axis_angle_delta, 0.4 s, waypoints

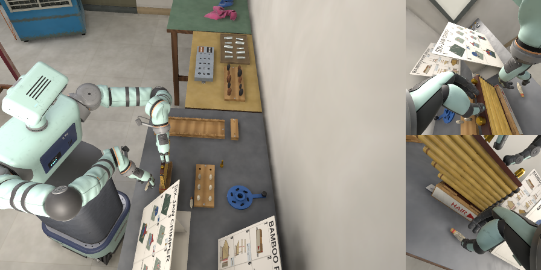R 456 61 40, -1 4 -100, 99 11 0, 24, tips 13 21 104, 18 58 105, 3 58 105. L 511 133 172, -4 4 -100, -64 77 6, 20, tips 13 -23 105, 18 -54 106, 4 -56 105. Base. Camera 837 -374 1063, -20 59 -78, 93 37 5

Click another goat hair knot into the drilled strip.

right position: 0.0 0.0 -2.8; rotation: -0.51 -0.48 0.71 0.6; thumb: 0.0 0.1 0.0; index: 0.0 0.0 0.0; middle: 0.0 0.0 0.0
left position: 0.0 0.0 -0.8; rotation: 0.79 0.61 -0.05 0.8; gripper: 2.5; thumb: 0.0 0.0 0.0; index: 0.0 -1.1 0.1; middle: 0.0 0.0 0.0
base: 0.0 0.0 0.0
